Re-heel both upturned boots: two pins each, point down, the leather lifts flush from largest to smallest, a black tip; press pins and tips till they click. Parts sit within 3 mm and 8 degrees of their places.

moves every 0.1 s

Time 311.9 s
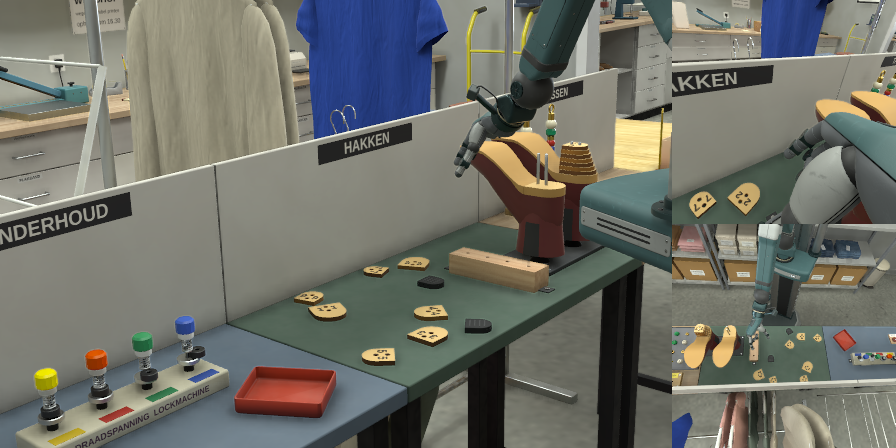C516 R554604691445584504507500600057t515497624i515596626m506543574e612488617

R452533469500490501500
R452533470500490502500
R452533470500490502500
R452533470500490502500
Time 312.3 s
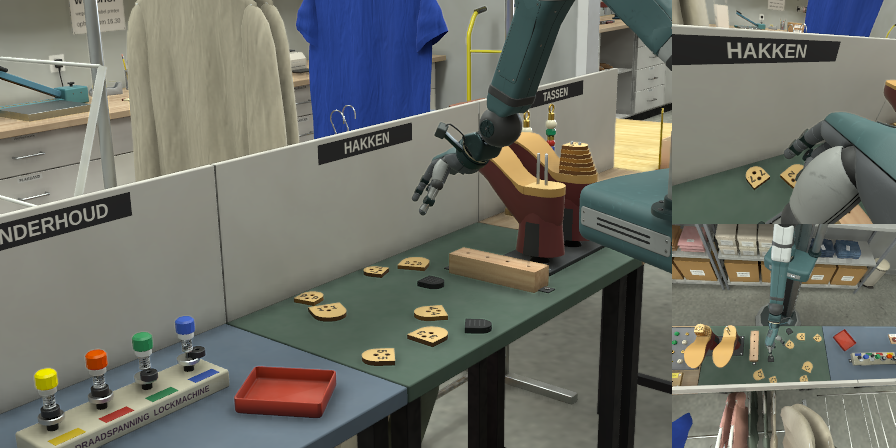C516 R534618678444583496492500600057t515497624i515596626m506543574e598498621

R453533470500490502500
R453534469499491501500
R453534469499491501500
R453533470500491501500
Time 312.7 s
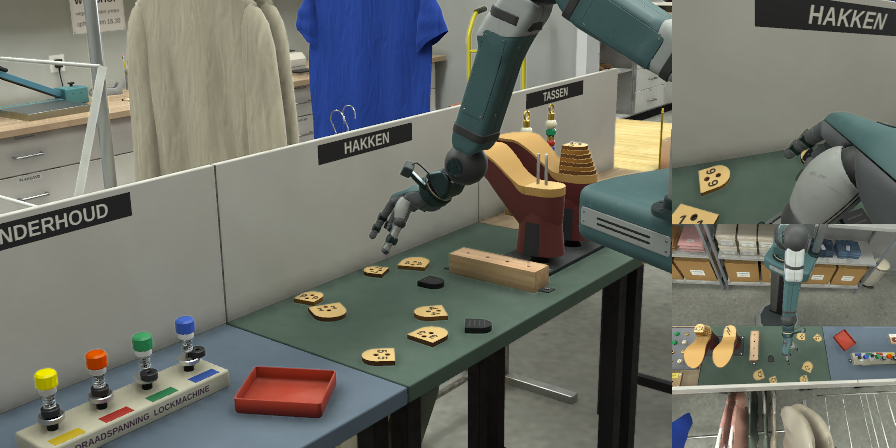C516 R514633665444582487478500598057t515497624i515596626m506543574e583510621

R453533470500491501500
R454533471500491501500
R459533474500493501500
R467532479500494501500
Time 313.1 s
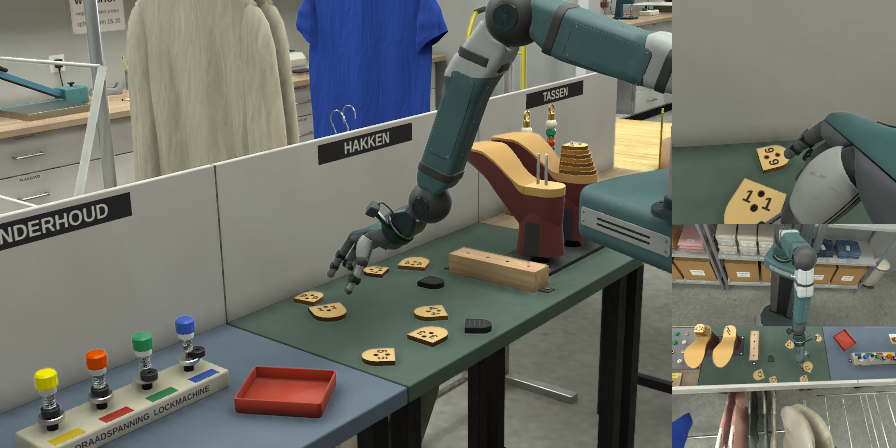C516 R495648653445581480466500594057t515497624i515596626m506543574e571526617

R481527488
R493520496
R499510499
hold
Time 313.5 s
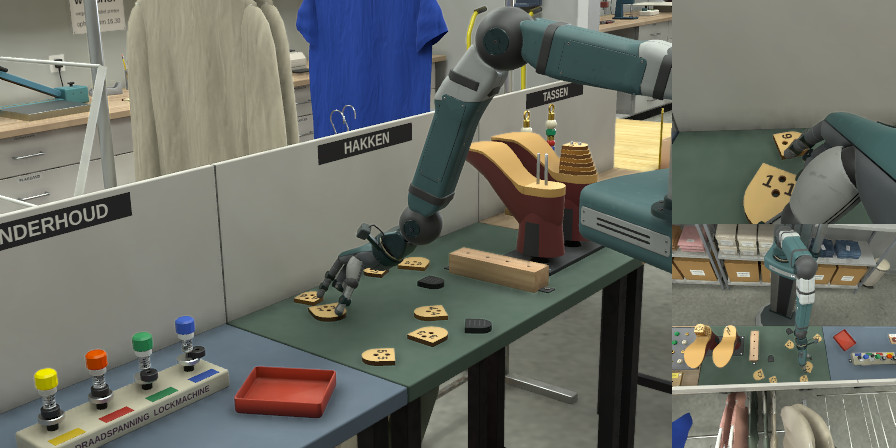C516 R492655651445581479464500593057t515497624i515596626m506543574e567535617

hold
R500500501
R500500501500500500500
R500502501t500506500i500497499
R500506501
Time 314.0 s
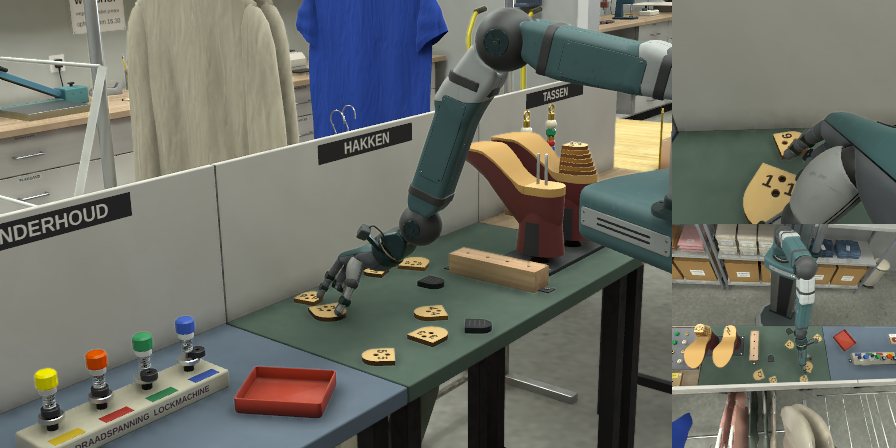C516 R492655651445581479464500593053t515500624i515594625m506543574e567535617

R500509501i500496500
R500509501t500505500i500494500
R500506500t500505500i500493500
R500503500t500505500
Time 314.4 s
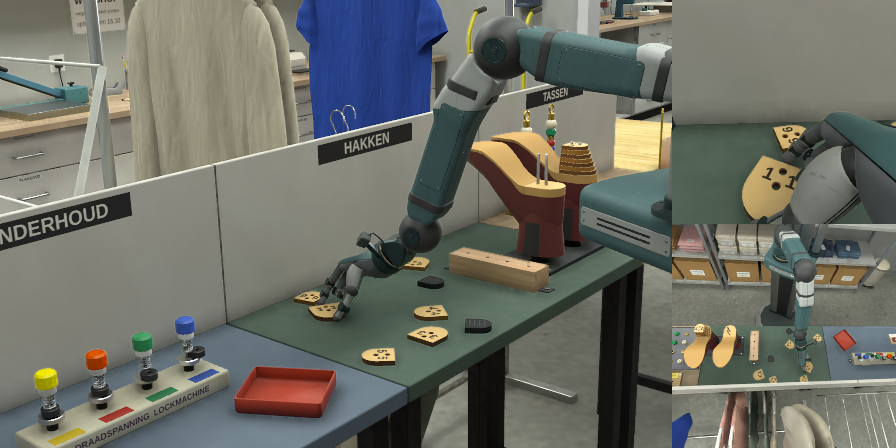C516 R491659651445581479464500593044t515506624i515587625m506543574e566538617

Rt500505500i500494500
Rt500501500i500498500
Rt500504500i500495500m500500498
Rm500500497
Rt500505500m500500497
Rm500500497
R500500500501499498500t499505500m500500497
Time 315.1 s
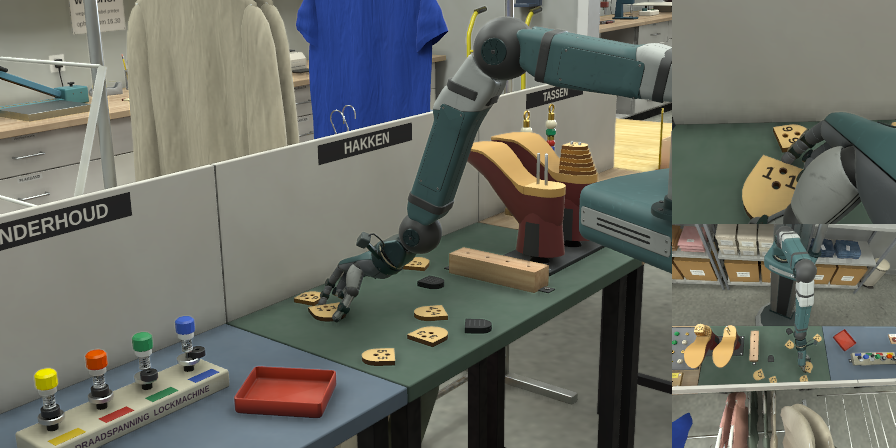C516 R491659651445581479464500593042t516507624i515586625m506543571e566539617

R500499500502496495500
R499498500505492491500
R499498500507487486500
R499498499509483484500
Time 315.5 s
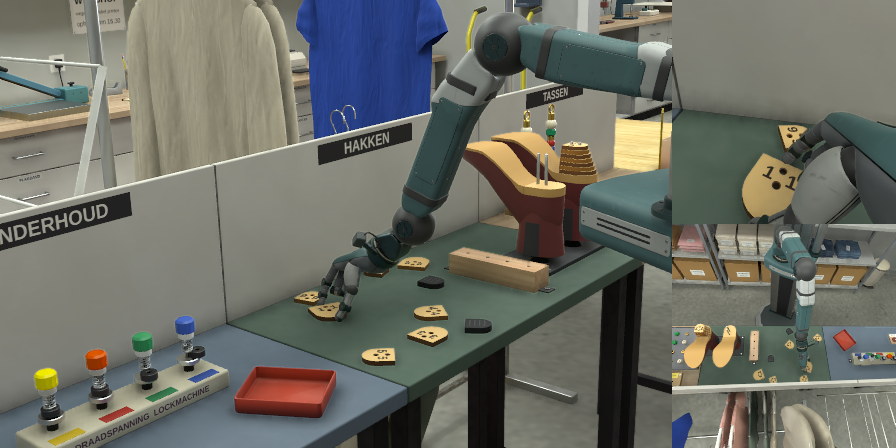C516 R492659651459589479453500589042t515507624i515586625m506543569e566536617

R498498499511480484500
R498499499512479485500
R499499499513477486500
R499500498513476487500
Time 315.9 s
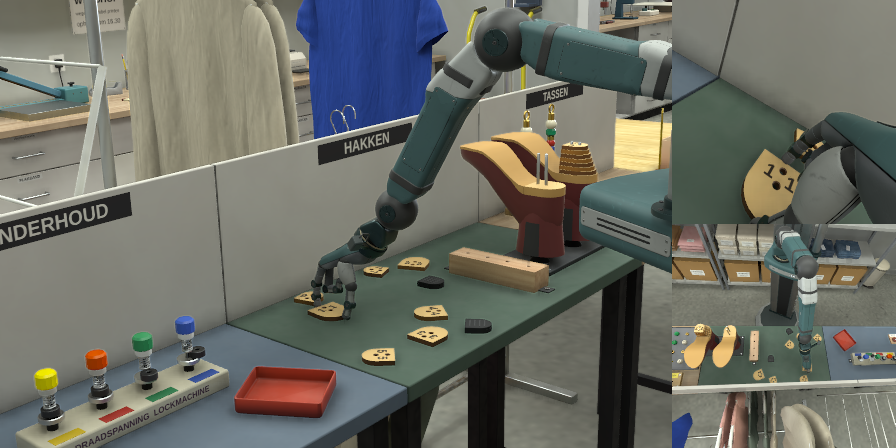C516 R492658651486598487428499569042t515507624i515586625m506543569e566535616

R499500498514476489500
R499500497515476491500
R500500497515476492500
R500501497516476493500
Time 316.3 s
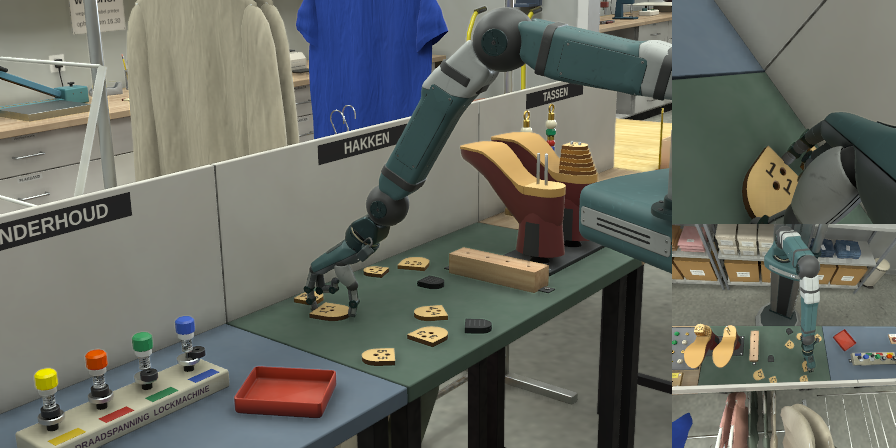C516 R492658651503600507408500539042t515507624i515586625m506543569e565535614

R500501496518476495500
R501501496519476497500
R502501496519477498500
R502502497519480499500
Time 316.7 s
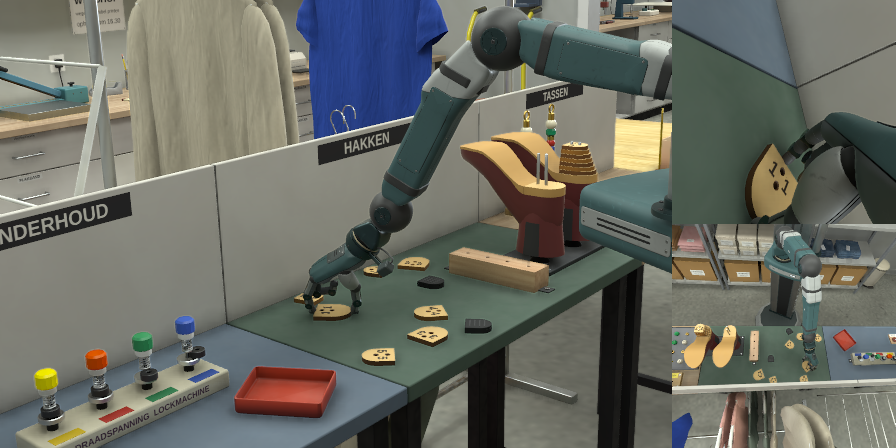C516 R493659650501594535400499504042t515507624i515586625m506543569e564534612

R501502497518482501500
R501502498514487501500
R501501499509492501500
R501501500505496501500
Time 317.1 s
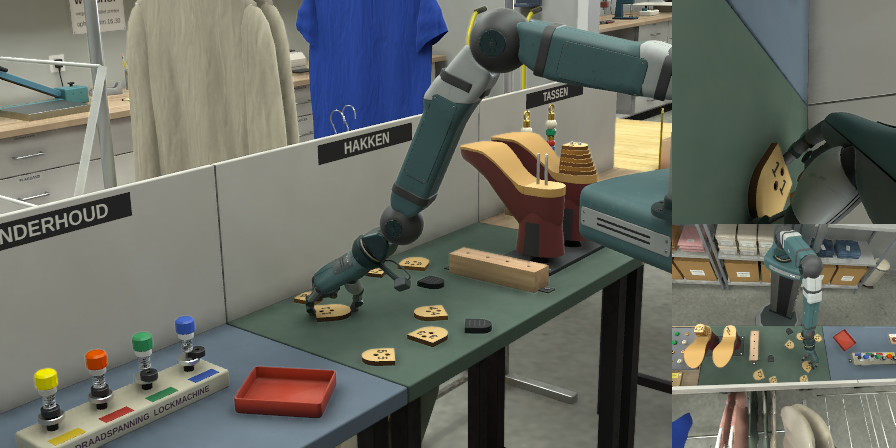C516 R493659650491584553401500484042t514507624i515586625m506543569e563535611

hold
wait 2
R500500500t501502500i500498500
R500498500t501500500i500499500
R500493501498502499500t500498500i500502500
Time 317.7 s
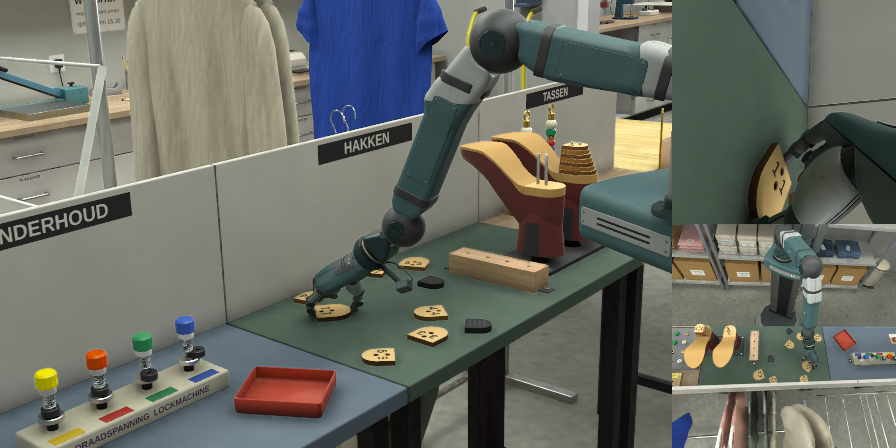C516 R493659650490583555401500483043t515507624i515586625m506543569e563535611

R500488501495504499500t500496500i500504500
R499490502489510499500t499492500i500510500m500500501
R498496502484515499500t500493500i500508500m500500503
R497498503482518500500t500496500i500504500m500500504
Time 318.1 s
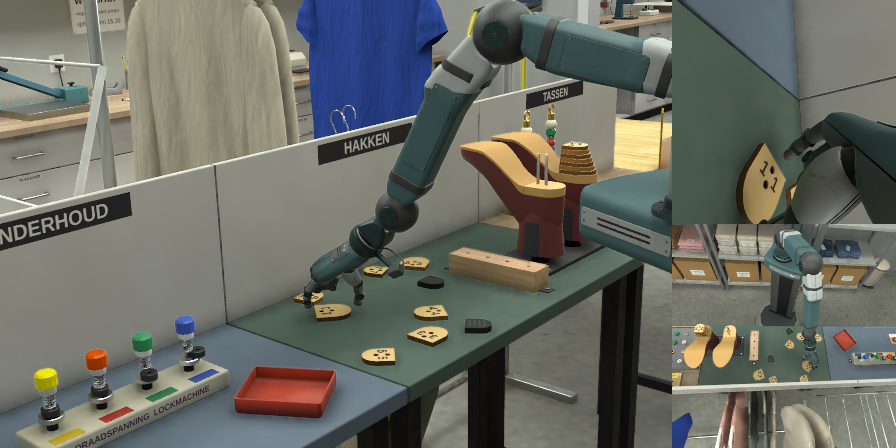C516 R493655650498591542400499497054t514500624i515595625m506543570e565532611

R498499503481521501500m500500504
R499499503481522502500
R499499503483522503500
R500499503484523505500
